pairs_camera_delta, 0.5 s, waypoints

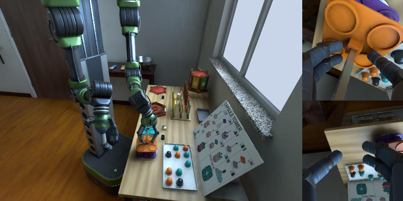R -173 184 685, 18 85 49, 13 -52 84, 31, tips 0 -25 145, 12 23 146, -12 23 146. L -22 217 843, -10 98 16, 93 3 37, 37, tips 0 32 146, 12 -23 146, -12 -23 147. Base. Camera 722, 3 -85 -53

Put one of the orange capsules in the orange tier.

R: position x=+0 y=+0 z=+0 grip=+1 thumb thumb_x=+0 thumb_y=+0 thumb_z=+0 index index_x=+0 index_y=+0 index_z=+0 middle middle_x=+0 middle_y=+0 middle_z=+0 | L: position x=+18 y=-37 z=+26 rotation rx=+4.9 ry=+13.9 rz=+6.7 grip=-7 thumb thumb_x=+0 thumb_y=-7 thumb_z=+0 index index_x=+0 index_y=-1 index_z=+0 middle middle_x=+0 middle_y=-1 middle_z=+0 | base forward=+0 left=+0 turn_left=+0.0
